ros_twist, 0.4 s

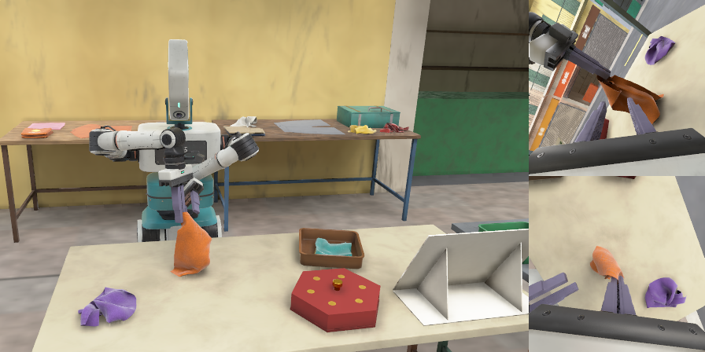R 568 -34 1007, 14 6 -99, 82 -57 8, 2. L 453 9 965, 98 -1 -21, -17 -61 -78, 49. Base. Camera 2008 -117 1606, -93 23 -30, 23 97 4

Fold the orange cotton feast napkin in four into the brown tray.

right_twist: {linear: {x: 0.015, y: 0.005, z: 0.049}, angular: {x: 0.18, y: -0.05, z: -0.61}}
right_gripper: {position: 0.000}
left_twist: {linear: {x: 0.029, y: 0.012, z: 0.038}, angular: {x: -0.51, y: -0.06, z: 0.07}}
left_gripper: {position: 0.046}
cmd_vel: {linear: {x: 0.000, y: 0.000}, angular: {z: 0.000}}
